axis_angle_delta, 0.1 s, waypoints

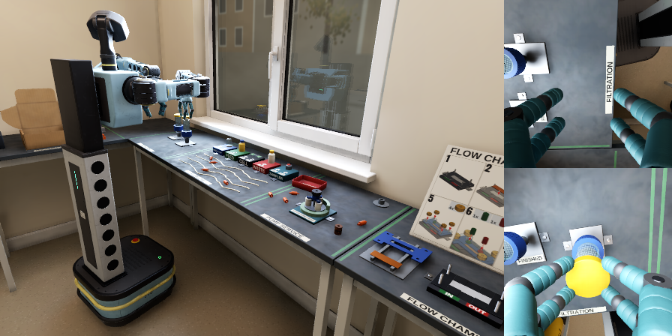R 478 15 169, 0 0 -100, -32 -95 0, 28, tips 19 -22 130, 19 22 130, -19 22 131, -19 -22 131. L 322 87 191, 0 -1 -100, -97 23 0, 53, tips 19 35 131, 19 -35 131, -19 -35 131, -19 34 131. Base. Camera -649 -1373 505, 74 58 -35, 63 -78 3

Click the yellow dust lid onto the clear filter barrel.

right position: 0.0 0.0 -0.2; rotation: 0.36 0.58 -0.73 0.5; gripper: 1.3; thumb: -0.1 2.1 -0.8; index: 0.3 -3.3 -1.6; middle: 0.3 -3.4 -1.8; ring: 0.3 3.4 -1.7
left position: 0.0 0.0 -0.1; rotation: 0.96 0.10 0.26 0.8; gripper: 5.4; thumb: 0.0 -0.1 0.0; index: 0.0 0.0 0.0; middle: 0.0 0.0 0.0; ring: 0.0 0.0 0.0
base: 0.0 0.0 0.0
